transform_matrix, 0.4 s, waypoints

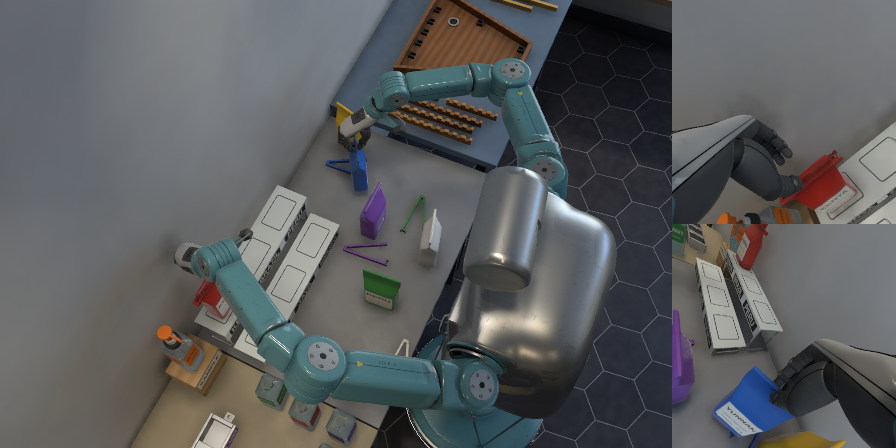R 547 -289 202, -1 0 -100, 84 55 0, 2, tips 16 37 124, 21 54 125, 4 54 125. L 675 228 350, 0 -2 -100, -100 1 0, 28, tips 15 -25 125, 21 -69 126, 4 -68 126. Base. Camera 98 562 1641, 25 -38 -89, -90 -43 -6
right matrix: -0.549 0.836 -0.006 0.547 0.836 0.549 0.003 -0.289 0.006 -0.003 -1.000 0.202; gripper: 0.002; thumb: 0.016 0.037 0.124; index: 0.021 0.054 0.125; middle: 0.004 0.054 0.125
left matrix: -0.008 -1.000 -0.001 0.675 -1.000 0.008 -0.023 0.228 0.023 0.001 -1.000 0.350; gripper: 0.028; thumb: 0.015 -0.025 0.125; index: 0.021 -0.069 0.126; middle: 0.004 -0.068 0.126
base: 0.000 0.000 0.000

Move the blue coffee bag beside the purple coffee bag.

right matrix: -0.262 0.965 -0.005 0.546 0.965 0.262 0.003 -0.251 0.004 -0.004 -1.000 0.202; gripper: 0.000; thumb: 0.017 0.047 0.121; index: 0.021 0.048 0.122; middle: 0.004 0.052 0.124
left matrix: -0.008 -1.000 -0.001 0.675 -1.000 0.008 -0.023 0.227 0.023 0.001 -1.000 0.349; gripper: 0.029; thumb: 0.015 -0.024 0.125
